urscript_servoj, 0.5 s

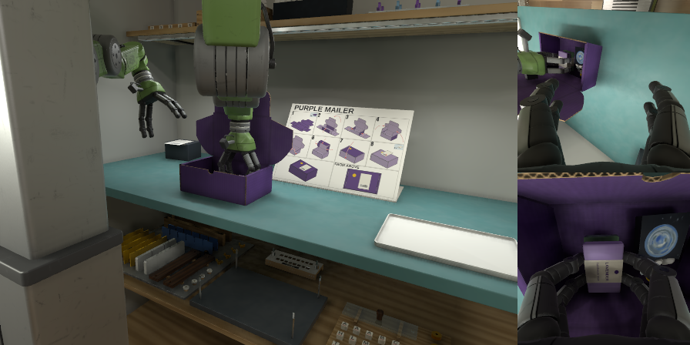R joints -30 13 56 21 35 -110 -24, 525 62 42, 0 0 -100, 1 100 0, 48, tips 19 -32 146, 18 32 146, -18 32 146, -18 -32 146. L joints 33 9 79 13 95 -157 -37, 504 346 190, -1 -50 -87, -17 86 -49, 126, tips 18 74 147, 18 -73 146, -18 -74 146, -18 74 146. Torso joints 793. Base. Camera -310 -454 320, 85 46 -25, 48 -88 3
servoj([-0.5284, 0.2229, 0.9819, 0.3738, 0.6195, -1.9206, -0.4106]) # right
rq_move(157) # right
set_thumb([0.019, -0.032, 0.146]) # right
set_index([0.018, 0.032, 0.146]) # right
set_middle([-0.018, 0.032, 0.146]) # right
set_ring([-0.018, -0.032, 0.146]) # right
servoj([0.5733, 0.1634, 1.3805, 0.2271, 1.6648, -2.7384, -0.6377]) # left
rq_move(0) # left
set_thumb([0.018, 0.074, 0.147]) # left
set_index([0.018, -0.073, 0.146]) # left
set_middle([-0.018, -0.074, 0.146]) # left
set_ring([-0.018, 0.074, 0.146]) # left
set_torso([0.793])
set_base([0.000, 0.000, 0.0000])

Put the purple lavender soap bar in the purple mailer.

servoj([-0.5266, 0.2242, 0.9364, 0.4427, 0.6374, -1.9558, -0.3944]) # right
rq_move(153) # right
set_thumb([0.019, -0.033, 0.146]) # right
set_index([0.018, 0.034, 0.146]) # right
set_middle([-0.018, 0.033, 0.146]) # right
set_ring([-0.018, -0.034, 0.146]) # right
set_index([0.018, -0.073, 0.147]) # left
set_middle([-0.018, -0.073, 0.147]) # left
set_base([0.000, 0.000, -0.0002])
